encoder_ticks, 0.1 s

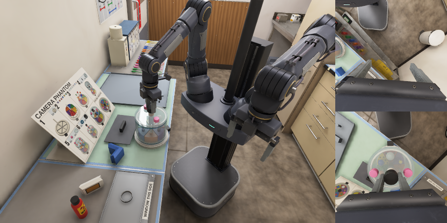R joints -56 36 -52 101 10 59 8, 440 -122 193, 0 0 -100, 9 100 0, 37. L joints -17 5 -23 94 -18 80 -3, 397 323 307, 0 0 -100, 0 100 0, 110. Torso joints 574. Base. Camera 854 459 758, -52 -58 -63, -76 64 4
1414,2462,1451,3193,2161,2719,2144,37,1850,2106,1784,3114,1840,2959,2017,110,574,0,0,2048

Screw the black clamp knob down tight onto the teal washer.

1368,2508,1365,3192,2239,2731,2384,1,1850,2107,1784,3114,1840,2959,2017,110,574,0,0,2048
